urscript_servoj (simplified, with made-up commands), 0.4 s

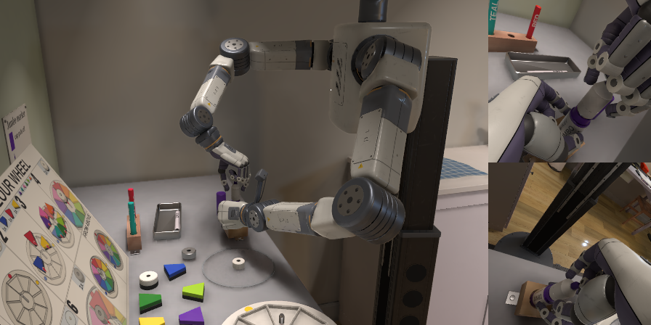R joints 91 6 -121 81 -46 75 60, 409 3 147, 0 0 -100, -100 4 0, 19, tips 15 23 125, 15 70 125, 7 43 74, -10 40 66, -21 39 60. L joints 20 45 -69 103 37 -1 73, 407 9 76, -13 -89 -44, -99 15 0, 12, tips 15 -30 123, 15 -68 125, 7 -45 63, -11 -43 56, -22 -42 51. Torso joints 889. Camera 386 1118 568, 0 -95 -30, -100 0 0
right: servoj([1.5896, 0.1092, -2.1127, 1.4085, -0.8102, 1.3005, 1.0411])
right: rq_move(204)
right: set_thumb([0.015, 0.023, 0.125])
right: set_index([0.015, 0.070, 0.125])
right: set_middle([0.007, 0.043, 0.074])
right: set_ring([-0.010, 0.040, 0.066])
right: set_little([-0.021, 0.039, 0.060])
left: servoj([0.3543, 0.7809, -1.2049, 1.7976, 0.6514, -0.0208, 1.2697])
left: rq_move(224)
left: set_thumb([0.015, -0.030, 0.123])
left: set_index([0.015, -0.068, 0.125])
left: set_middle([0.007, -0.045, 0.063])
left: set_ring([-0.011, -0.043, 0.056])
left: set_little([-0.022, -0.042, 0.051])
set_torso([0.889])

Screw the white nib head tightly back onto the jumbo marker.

right: servoj([1.4980, -0.0395, -2.0019, 1.3903, -1.2339, 1.6945, 0.5225])
right: set_thumb([0.016, 0.022, 0.125])
right: set_index([0.015, 0.071, 0.125])
right: set_middle([0.006, 0.043, 0.074])
right: set_ring([-0.010, 0.040, 0.065])
left: servoj([0.3553, 0.7758, -1.2104, 1.7865, 0.6292, -0.0144, 1.2893])
left: rq_move(255)
left: set_thumb([0.019, -0.066, 0.106])
left: set_index([0.025, -0.023, 0.100])
left: set_middle([0.007, -0.044, 0.063])
set_torso([0.893])
